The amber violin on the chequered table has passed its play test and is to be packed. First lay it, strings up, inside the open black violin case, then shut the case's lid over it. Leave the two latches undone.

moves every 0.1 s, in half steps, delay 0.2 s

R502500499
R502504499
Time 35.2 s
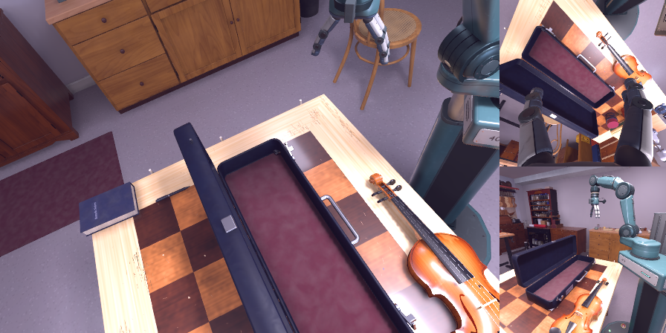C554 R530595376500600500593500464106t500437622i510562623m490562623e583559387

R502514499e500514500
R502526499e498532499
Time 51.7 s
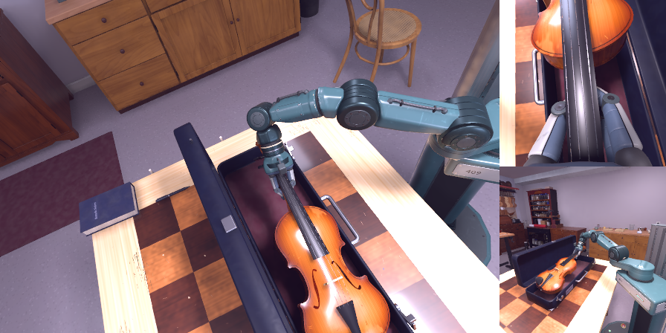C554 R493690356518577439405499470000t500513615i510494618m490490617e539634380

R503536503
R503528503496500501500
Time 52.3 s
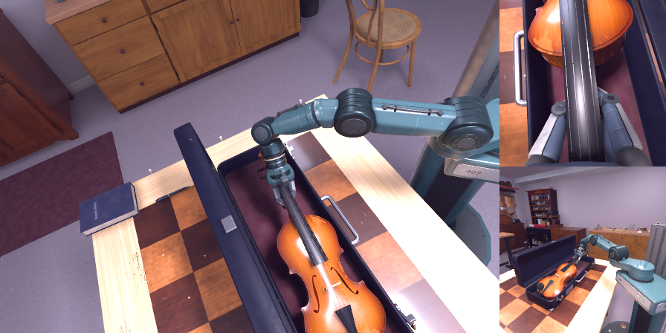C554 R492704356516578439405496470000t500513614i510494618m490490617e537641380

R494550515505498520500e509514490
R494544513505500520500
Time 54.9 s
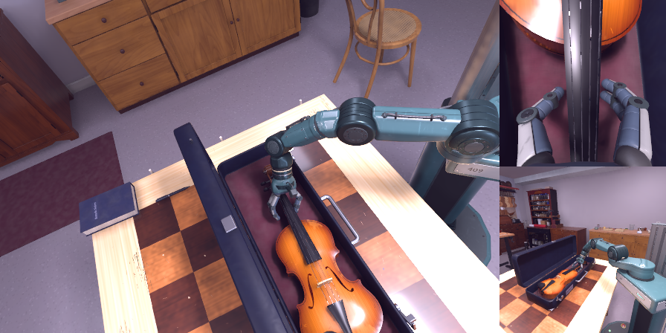C554 R489723360497584446409476467050t500467622i510532623m490531623e539647379

hold
R505482504t500499500i500502500m500503500
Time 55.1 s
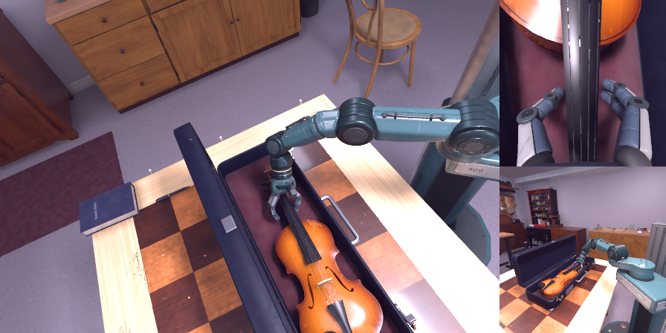C554 R488723361497584446409476467050t500467622i510532623m490531623e539647379

R508462508t500496500i500504500m500505500
R512442516t500495500i500505500m500506500
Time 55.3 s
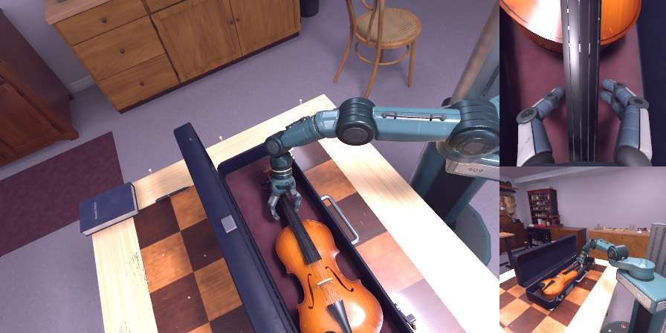C554 R489722361497584446409476467050t500467622i510532623m490531623e539647379

R514426516m500504500
R512412508502498507500t500496500i500504500m500504500
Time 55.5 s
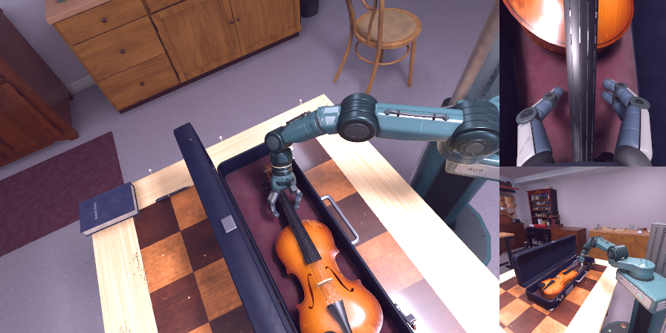C554 R489718362497584446409476467055t500465622i510534623m490534623e540644379

R508406494502498515500
R506400479502498523500
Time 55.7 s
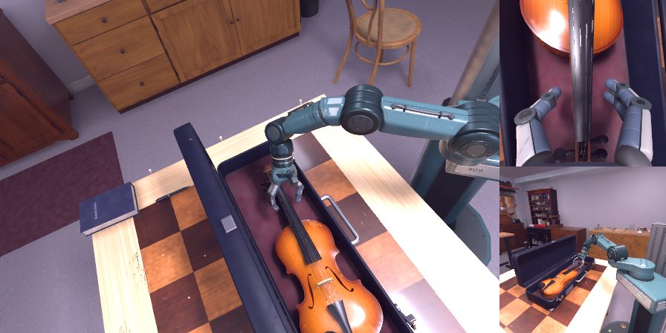C554 R490709364497584446409475467059t500462622i510536623m490536623e542638379

R503396468503496528500
R500396461504496530500
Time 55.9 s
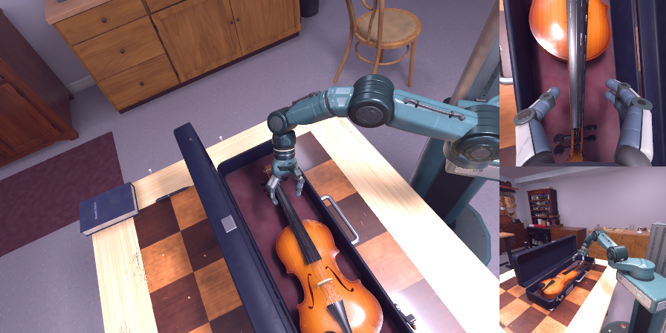C554 R491699362491584447411469466063t500461622i510538623m490538623e545630377

R499398460504496532500
R491400458504496532500
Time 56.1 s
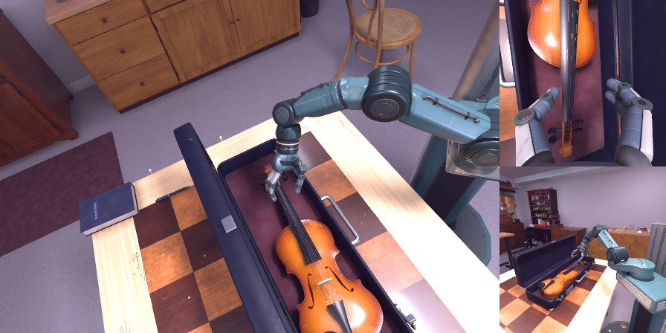C554 R491688358483583447416460464064t500460622i510538623m490538623e551621373

R484402454504498532500
R475408449504498532500
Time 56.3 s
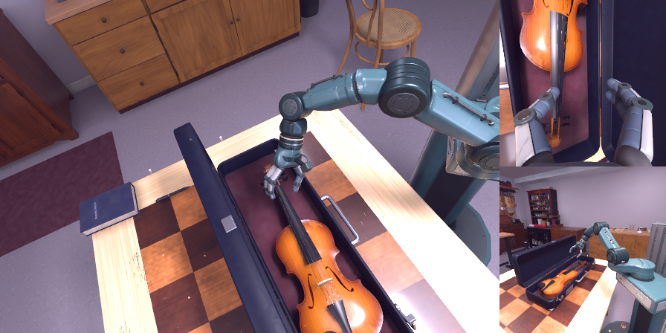C554 R490677354473581448422450462064t500460622i510539623m490539623e557614368

R465414445502496530500
R454422442503496528500
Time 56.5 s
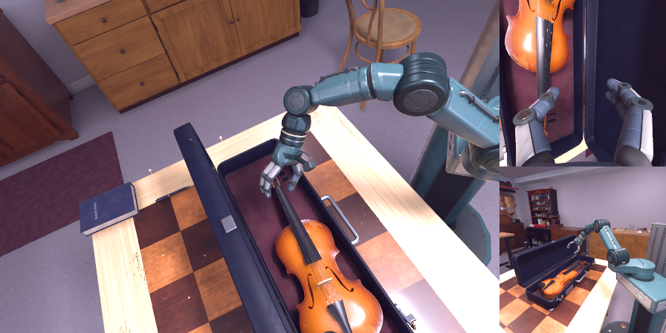C554 R488666349464578449428442461064t500460622i510539623m490539623e561609364

R446432439503498528500
R443444443503498526500
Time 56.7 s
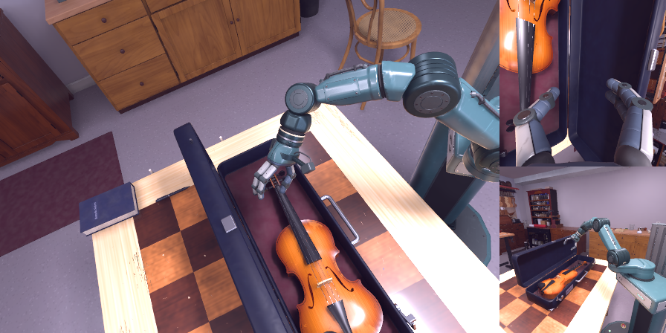C554 R483657343457575450436435459064t500460622i510539623m490539623e564607361

R446454448502498521500
R457468461500498516500
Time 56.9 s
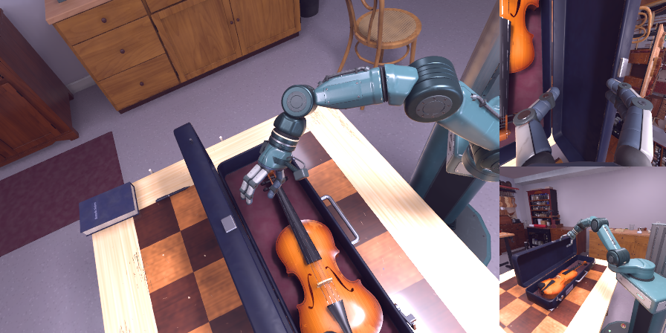C554 R477651336450571450443430458064t500460622i510539623m490539623e563607358

R471478476499500510500
R488488490
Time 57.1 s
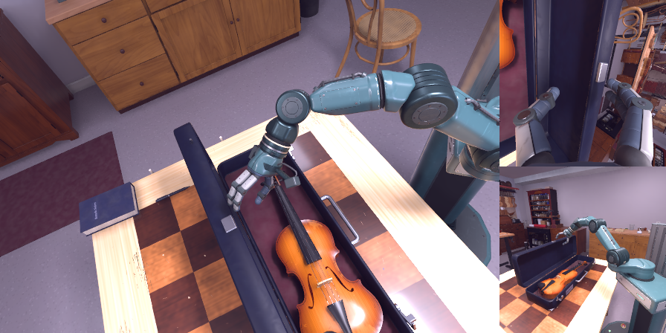C554 R471646331446568451448426457064t500460622i510539623m490539623e560608356

R499494498499500504500
hold
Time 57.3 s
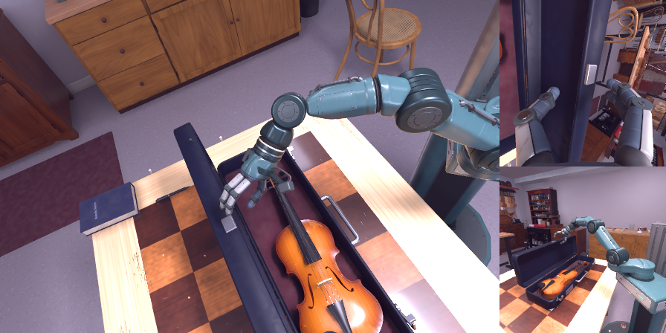C554 R468645328444566450450425457064t500460622i510539623m490539623e558610355

hold
hold
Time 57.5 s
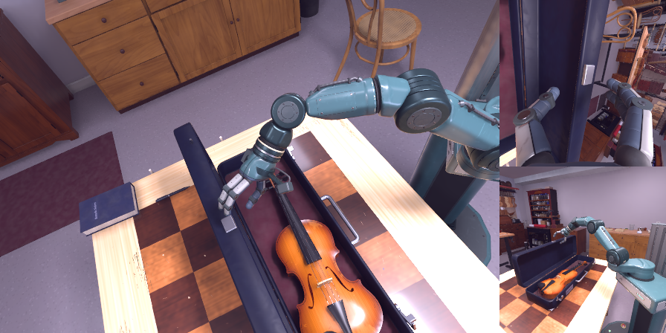C554 R468644328443565450451424457064t500460622i510539623m490539623e558610355

hold
hold
R503498503
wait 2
R504498501
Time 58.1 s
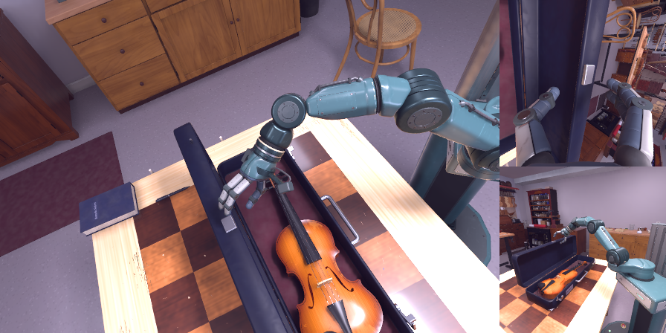C554 R468645328443565450451424457064t500460622i510539623m490539623e558610355

hold
R499502498
R488510490
R474520482
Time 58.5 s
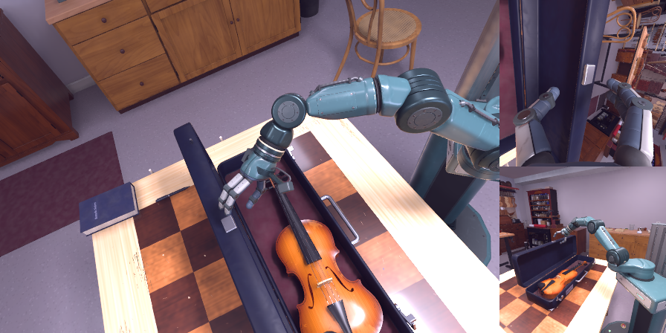C554 R468645328443565450451424457064t500460622i510539623m490539623e558610355

R461532475
R456540471
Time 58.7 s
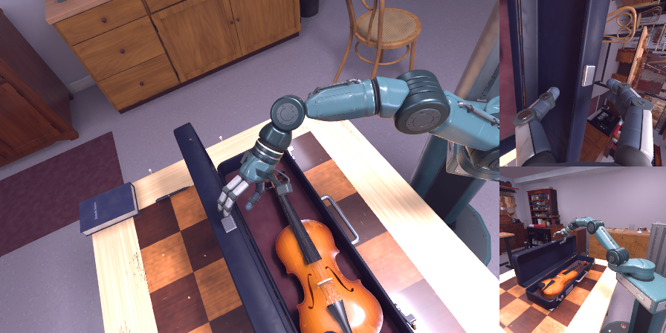C554 R467646327443565450451424457064t500460622i510539623m490539623e557611355

R459546474500500500500
R470544481
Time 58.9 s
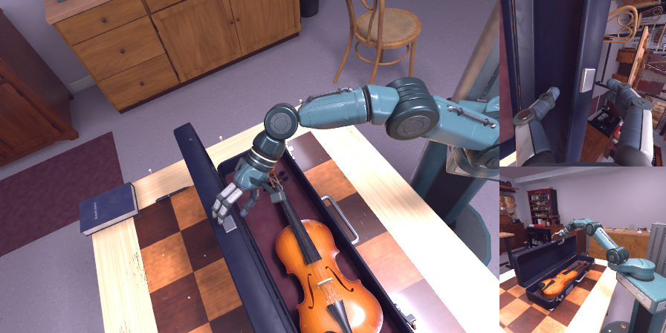C554 R462649325443566450451424457064t500460622i510539623m490539623e552615354

R484536489
R502520501
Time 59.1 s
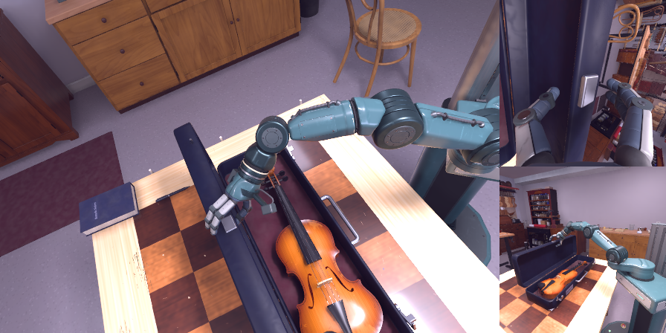C554 R458654321444566450450425457064t500460622i510539623m490539623e547621354

R523504508
R540492519500496500500
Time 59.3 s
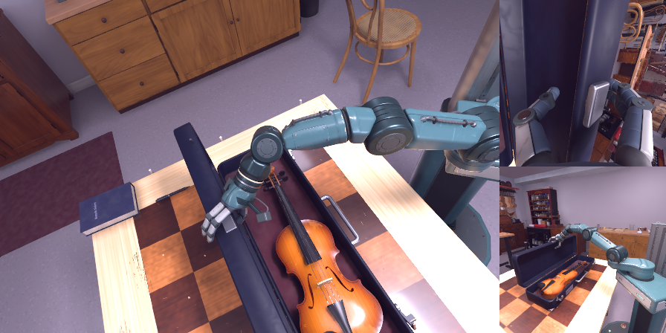C554 R455659320444566450450425457064t500460622i510539623m490539623e545624354

R560488529500494500500e549466497
R573492535500492500500
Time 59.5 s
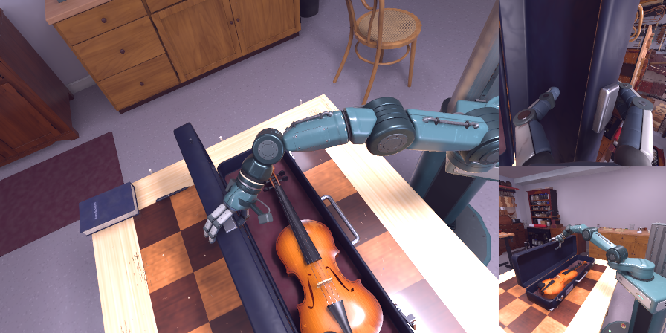C554 R457660321443566450451425457064t500460622i510540623m490539623e547623353

R583496537500492500500i500497500
R584504542500492500500
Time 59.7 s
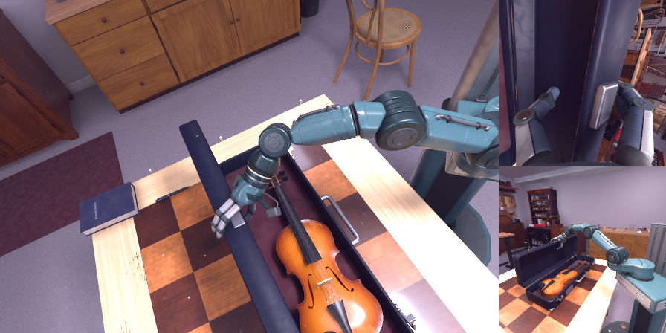C554 R462659324445566449451425456065t500460622i510541623m490539623e552619353

R586510542500490500500i500496500
R586518542502490501500i500495500
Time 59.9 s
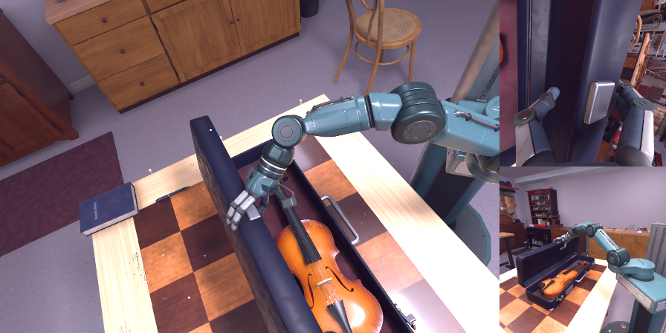C554 R471658327446566447453424455065t500460622i510542623m490539623e559615353

R584524542502490501500
R585530532501492498500i500495500
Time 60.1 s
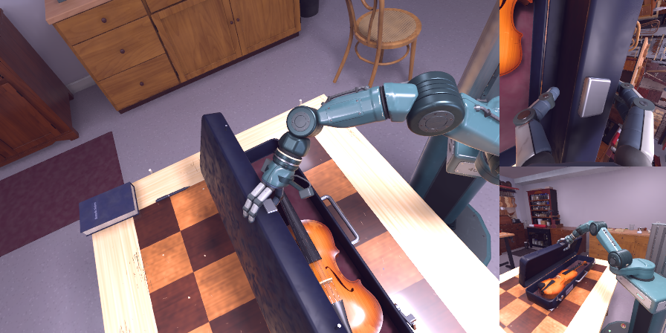C554 R480659331448565445455424453065t500460622i510541623m490539623e565611354

R583536517501492498500
R579542507500492500500i500500501
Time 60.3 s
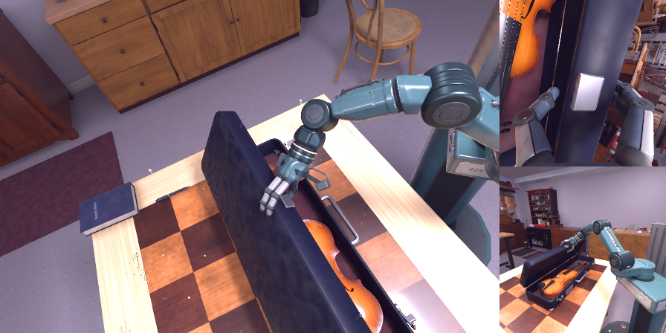C554 R489662336449565444457424451064t500460622i510540623m490539623e572609356

R573550508500494500500i500502500
R563558511500494500500
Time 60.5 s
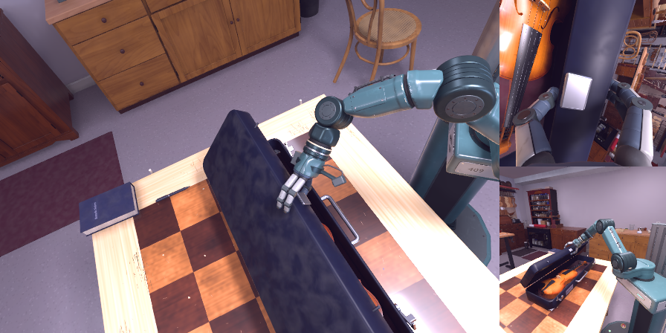C554 R498666338451565442458424450063t500460622i510537623m490539623e577608356

R552566516498494501500
R542568520495496505500
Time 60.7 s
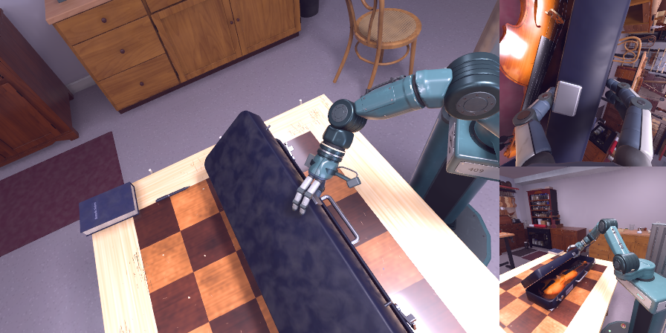C554 R506671338452565441459424449064t500459622i510538623m490539623e581607357

R538566521492496506500
R534558518490496506500t500501501
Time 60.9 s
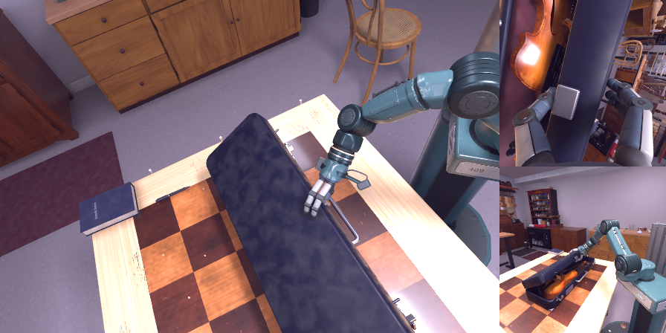C554 R512678340453564439461423449065t500459622i510539623m490539623e583609358

R529550516492498506500t500502501
R525542515495500505500
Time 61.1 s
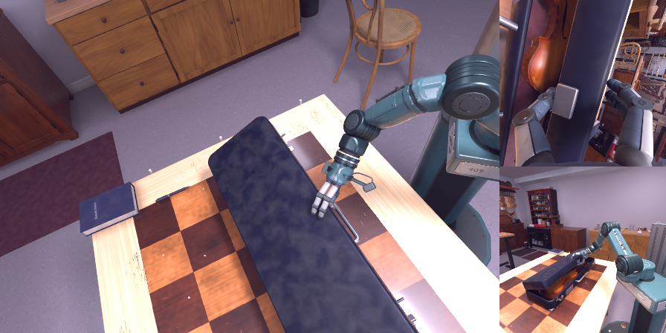C554 R516686342452561437464421451065t500459622i510539623m490539623e582613361

R524534511t500503500
R518528509498498499500
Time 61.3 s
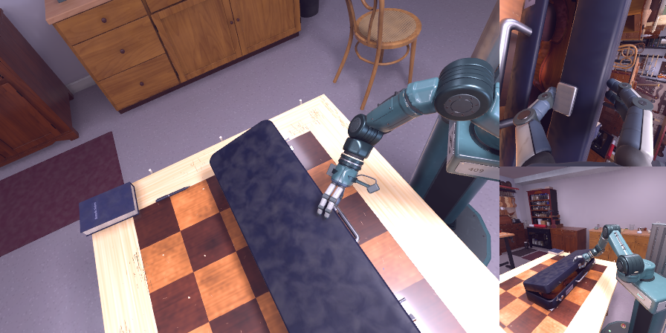C554 R519691343451557434466418454066t500458622i510539623m490539623e582617364

R512524508500498500500t500503500
R509522507t500503500
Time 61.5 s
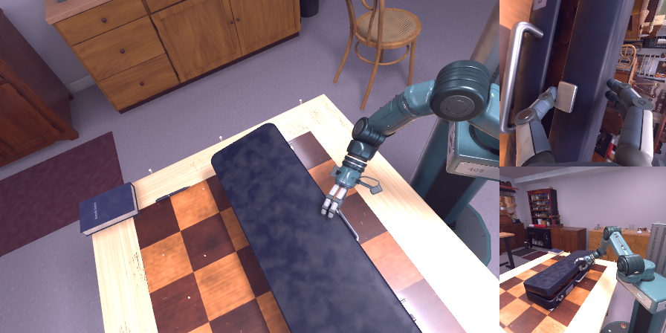C554 R521695344451556433467417455066t500458623i510539623m490539623e582619366

R505518504
R503512503t500504499
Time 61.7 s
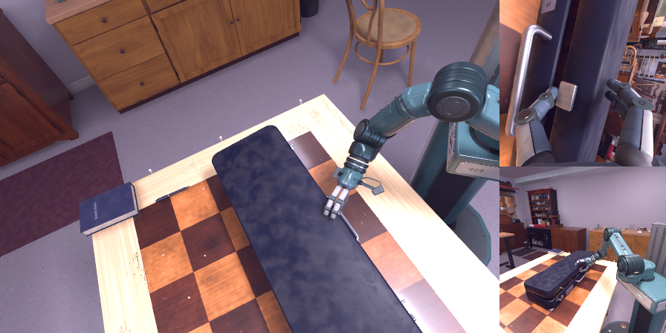C554 R523698345451556433467417455065t500459623i510539623m490539623e581621367

R501506502
R502504501
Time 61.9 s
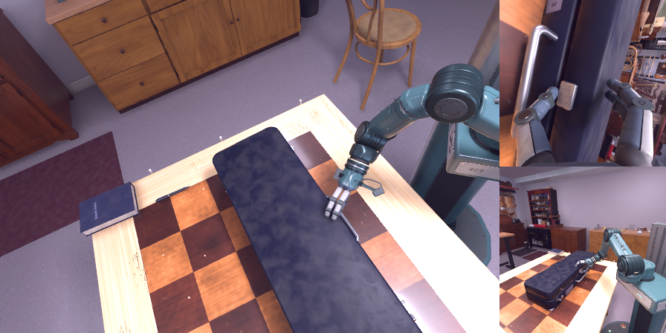C554 R523700345451556433467417455065t500459623i510539623m490539623e581622368

R502504501
R502504501
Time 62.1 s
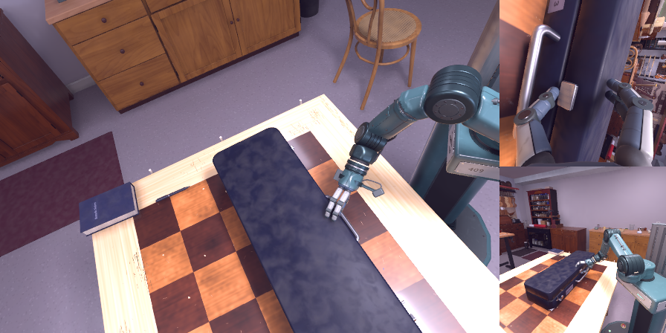C554 R523701345451556433467417455064t500460622i510539623m490539623e581623368

R501504502
R501504502
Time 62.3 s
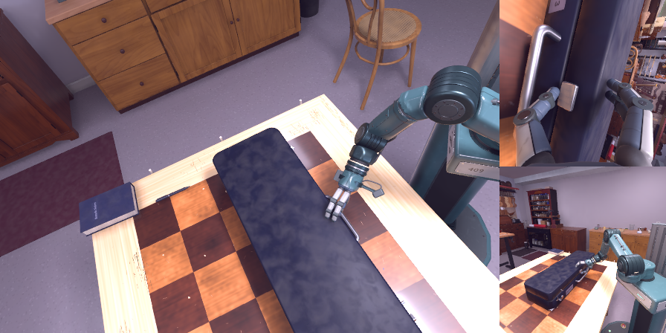C554 R523702345451556433467417455064t500460622i510539623m490539623e581623368

hold
R500502500
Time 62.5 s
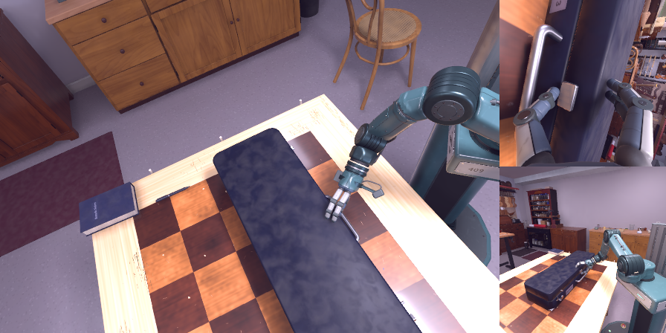C554 R523703345451556433467417455064t500460622i510539623m490539623e580624368

R502504501t500502500
R501504502
